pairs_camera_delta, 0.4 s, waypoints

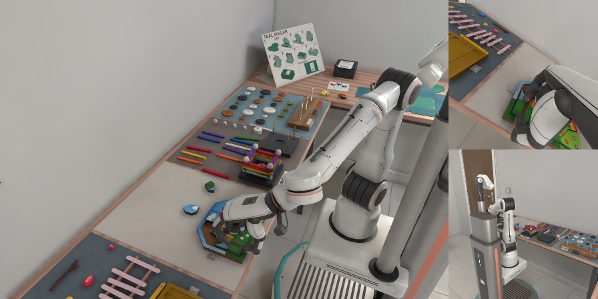R 33 278 944, -10 85 52, -91 -28 30, 20, tips 24 37 155, 25 93 157, 9 64 89, -14 60 80, -31 59 73. Camera 787, -1 -82 -57

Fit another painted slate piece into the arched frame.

position x=+0 y=+1 z=+1 rotation rx=+0.0 ry=+0.0 rz=+0.0 grip=+4 thumb thumb_x=-1 thumb_y=-3 thumb_z=+0 index index_x=+0 index_y=+3 index_z=+0 middle middle_x=+0 middle_y=+0 middle_z=+0 ring ring_x=+0 ring_y=+0 ring_z=+0 little little_x=+1 little_y=+0 little_z=+0
